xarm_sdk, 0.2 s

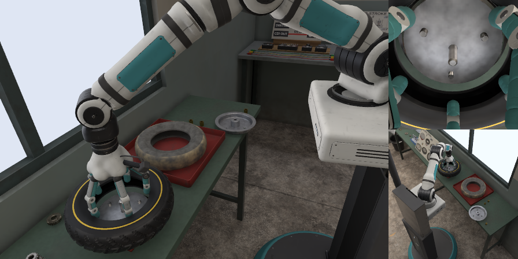R 639 322 121, 0 -1 -100, 87 49 0, 122, tips 0 -70 147, 66 -22 150, 41 56 151, -40 55 150, -66 -21 150. Base. Camera 289 758 611, 26 -82 -51, -96 -26 -6
arm.set_servo_cartesian([639.5, 322.2, 120.6, -179.9, 0.4, 119.1])
arm.set_gripper_position(657)
arm.move_thumb(0.0, -70.3, 147.0)
arm.move_index(65.6, -21.8, 150.4)
arm.move_middle(40.6, 55.5, 150.9)
arm.move_ring(-40.1, 55.0, 150.2)
arm.move_little(-65.6, -21.2, 150.0)
base.move(0.0, 0.0, 0.0)

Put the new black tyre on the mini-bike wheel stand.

arm.set_servo_cartesian([639.5, 322.2, 116.0, -180.0, 0.4, 119.1])
arm.set_gripper_position(850)
arm.move_thumb(0.0, -110.1, 132.1)
arm.move_index(117.6, -37.7, 122.4)
arm.move_middle(74.4, 99.9, 122.5)
arm.move_ring(-71.3, 101.0, 122.3)
arm.move_little(-116.7, -41.5, 122.3)
